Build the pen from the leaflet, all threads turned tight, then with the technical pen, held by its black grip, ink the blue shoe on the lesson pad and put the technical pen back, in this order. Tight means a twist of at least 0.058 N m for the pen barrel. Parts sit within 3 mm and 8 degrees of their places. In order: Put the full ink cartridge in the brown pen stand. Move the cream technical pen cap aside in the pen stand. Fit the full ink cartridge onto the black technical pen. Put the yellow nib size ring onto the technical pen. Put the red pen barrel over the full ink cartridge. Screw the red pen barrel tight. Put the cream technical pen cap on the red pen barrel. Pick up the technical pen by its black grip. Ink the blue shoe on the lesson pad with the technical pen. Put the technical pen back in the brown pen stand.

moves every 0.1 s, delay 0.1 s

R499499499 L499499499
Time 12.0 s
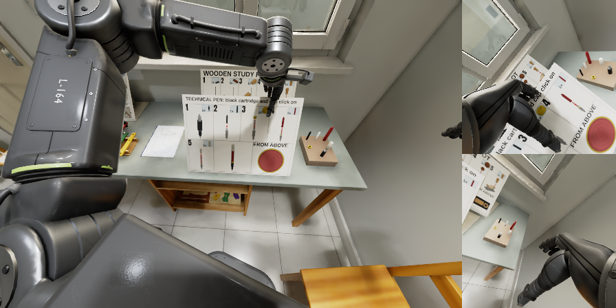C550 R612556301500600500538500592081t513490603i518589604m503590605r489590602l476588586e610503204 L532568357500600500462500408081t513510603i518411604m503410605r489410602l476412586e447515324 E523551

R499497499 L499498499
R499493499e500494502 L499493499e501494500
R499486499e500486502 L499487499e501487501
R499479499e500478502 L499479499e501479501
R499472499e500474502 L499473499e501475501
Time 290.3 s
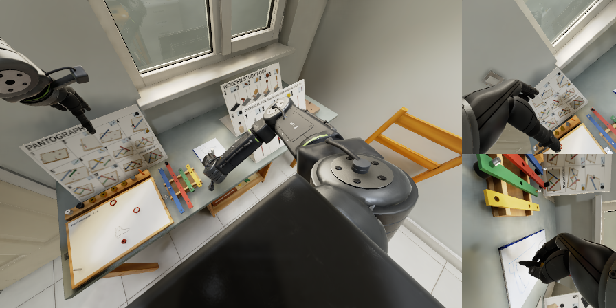C555 R480663349535581547417504555007t515530604i518551605m504547604r492528588l486528574e539579339 L409567324500600500560500420081t513510603i518411604m503410605r489410602l476412586e394514235 E464555

R501501495
R503500495
R504500494
hold
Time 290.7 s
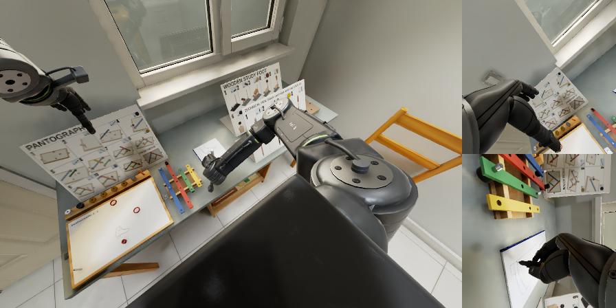C555 R480663348535581547417504555007t515530604i518551605m504547605r492528588l486528574e539579339 L409567324500600500560500420081t513510603i518411604m503410605r489410602l476412586e394514235 E464555

R503501496e498498501
hold
hold
hold
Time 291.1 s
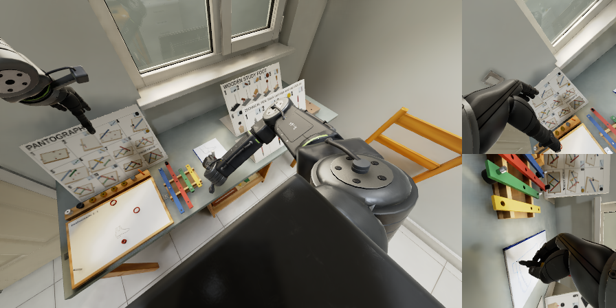C555 R480663347534581547417504555007t515530604i518551605m504547605r492528588l486528574e539579339 L409567324500600500560500420081t513510603i518411604m503410605r489410602l476412586e394514235 E464555

R503500500
R505500502
R508501503
R509501504
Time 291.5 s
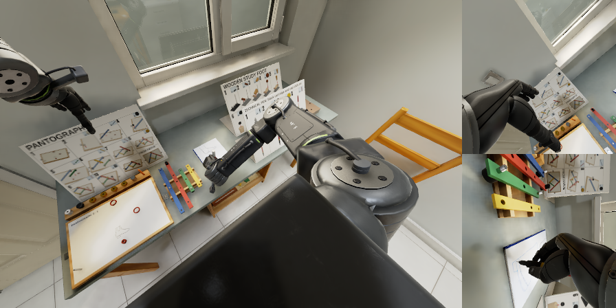C555 R481663348534582547417504555007t515530604i518551605m504547604r492528588l486528574e540578339 L409567324500600500560500420081t513510603i518411604m503410605r489410602l476412586e394514235 E464555

R510501505
R511500506
R511500506
R510501506
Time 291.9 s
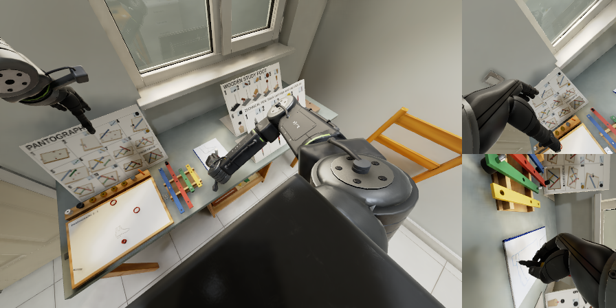C555 R485663349534582546417504555007t515530604i518551605m504547604r492528588l486528574e543578339 L409567324500600500560500420081t513510603i518411604m503410605r489410602l476412586e394514235 E464555

R510501507
R509501507
R509501507
R509501508
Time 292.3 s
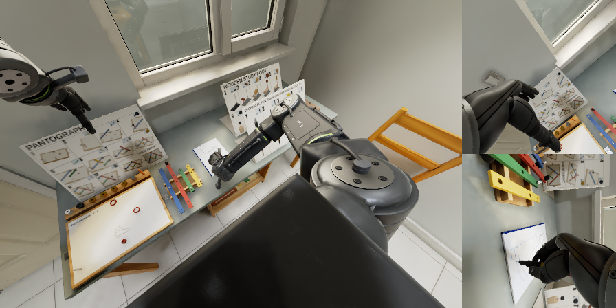C555 R487663352534582546417504555007t515530604i518551605m504547604r492528588l486528574e546577340 L409567324500600500560500420081t513510603i518411604m503410605r489410602l476412586e394514235 E464555

R510501508
R510501508
R510501507
R510501507
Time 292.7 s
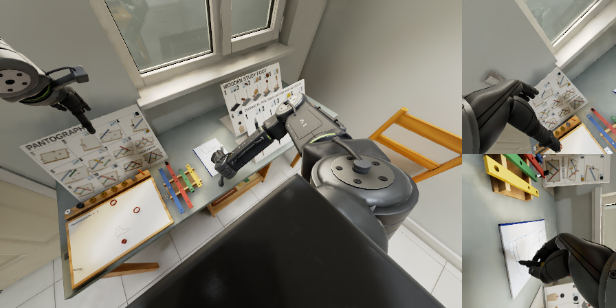C555 R490663355534582546417504555007t515530604i518551605m504547604r492528588l486528574e549576340 L409567324500600500560500420081t513510603i518411604m503410605r489410602l476412586e394514235 E464555

R509501507e504495501
R509501508
R509500508
R509501508
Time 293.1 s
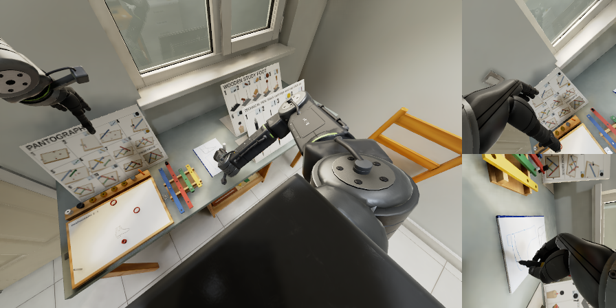C555 R493663357534582546417504555007t515530604i518551605m504547604r492528588l486528574e551574340 L409567324500600500560500420081t513510603i518411604m503410605r489410602l476412586e394514235 E464555

R508501508
R508501509
R507500510
R506501510
